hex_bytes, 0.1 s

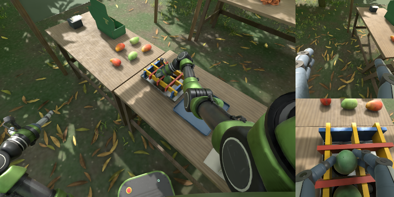R 84 760 722, -39 75 53, 70 -14 70, 36, tips 0 -26 144, 12 23 146, -12 32 146. L -489 564 247, -48 57 66, 81 0 58, 126, tips 0 75 145, 12 -74 147, -12 -74 147. Base. Head -16 57. Camera 862, 0 84 55, 100 0 0

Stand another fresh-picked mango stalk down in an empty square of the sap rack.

7FC7FF805800800800D1480078C821800867820800874820800800800800800800000800800800800800800800800800800800800800800
